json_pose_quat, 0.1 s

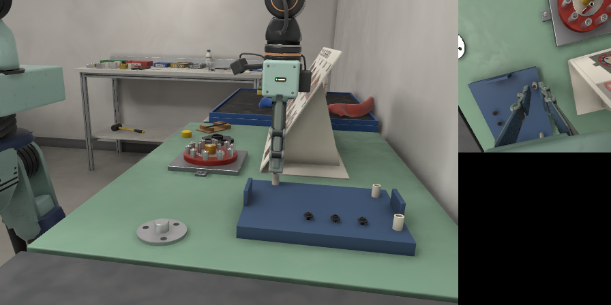R 608 12 920, 0 0 -100, 0 100 0, 21. Base. Camera 623 -681 1137, -14 95 -29, 99 15 2
{"arm": {"position": [0.608, 0.012, 0.920], "rotation": [0.001, 0.002, 1.000, 0.001], "gripper": 0.021}, "base": [0.000, 0.000, 0.000]}

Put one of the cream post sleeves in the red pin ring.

{"arm": {"position": [0.608, 0.012, 0.915]}}
